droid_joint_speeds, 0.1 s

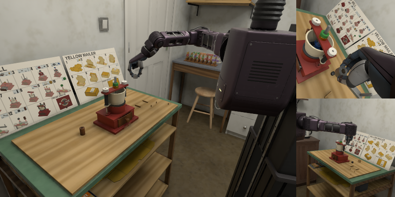R joints 89 76 -92 118 64 -59 43, 479 -280 239, 0 0 -100, 99 11 0, 14, tips 12 24 104, 20 52 106, 4 49 104, -8 36 47, -18 35 43. Torso joints 719. Base. Camera 238 556 523, 18 -88 -43, -97 -22 5

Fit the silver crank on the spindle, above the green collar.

[0.18, -0.79, 0.16, -0.13, -0.27, -0.95, 1.18, 0.99, 0.000, 0.000, 0.000, 0.000, 0.000, 0.000, 0.000, 0.000, 0.000, 0.000, 0.000, 0.000, 0.000, 0.000, 0.000, 0.000, 0.000, 0.000, 0.00]
